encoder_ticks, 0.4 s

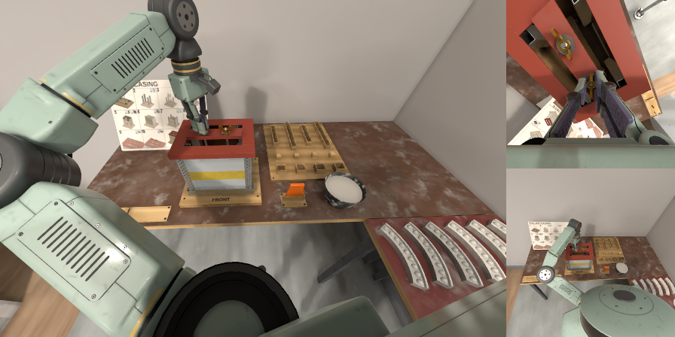R joints -50 111 68 93 67 109 87, 701 -9 244, 0 0 -100, -67 74 0, 13. Torso joints 611. Base. Head -17 47. Camera 231 -24 529, 65 -20 -73, -30 -95 0
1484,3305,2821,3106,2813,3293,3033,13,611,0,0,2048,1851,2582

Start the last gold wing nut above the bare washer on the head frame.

1485,3300,2820,3109,2817,3295,3595,9,611,0,0,2048,1851,2582
